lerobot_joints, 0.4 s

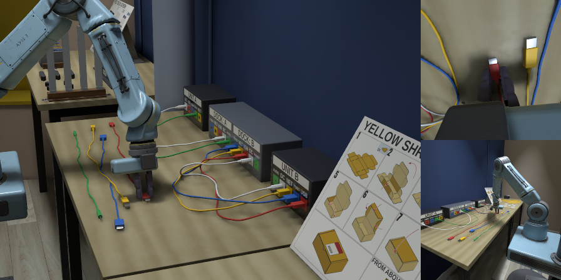R joints 8 40 -31 116 11 24 35, 453 -286 14, 1 -26 -96, -100 -4 0, 15. Torso joints 407. Base. Camera 125 -1620 608, 32 89 -32, 94 -34 0
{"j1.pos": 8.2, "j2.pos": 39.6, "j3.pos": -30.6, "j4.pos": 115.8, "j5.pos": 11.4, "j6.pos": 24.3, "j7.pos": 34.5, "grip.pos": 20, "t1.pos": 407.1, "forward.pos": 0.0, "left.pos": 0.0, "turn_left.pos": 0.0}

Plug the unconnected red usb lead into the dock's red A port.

{"j1.pos": 5.7, "j2.pos": 34.9, "j3.pos": -32.5, "j4.pos": 115.1, "j5.pos": 6.7, "j6.pos": 29.2, "j7.pos": 31.6, "grip.pos": 1, "t1.pos": 407.2, "forward.pos": 0.1, "left.pos": 0.1, "turn_left.pos": 0.0}
